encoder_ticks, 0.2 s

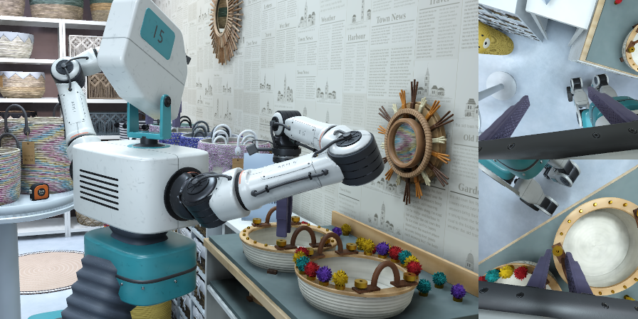R joints 132 62 -103 131 -59 96 132, 300 -233 928, 0 0 -100, 89 45 0, 30. L joints -3 143 36 87 -33 110 -152, 327 296 1156, 0 0 -100, 0 -100 0, 128. Torso joints 215. Base. Camera -646 -1027 1274, 70 70 -14, 71 -70 2
3547,2749,881,3538,1373,3137,3550,30,2014,3677,2462,3041,1671,3305,324,128,215,0,0,2048

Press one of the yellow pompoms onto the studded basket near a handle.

3591,2743,869,3438,1395,3195,3549,30,2012,3678,2462,3040,1671,3305,323,128,215,0,0,2048
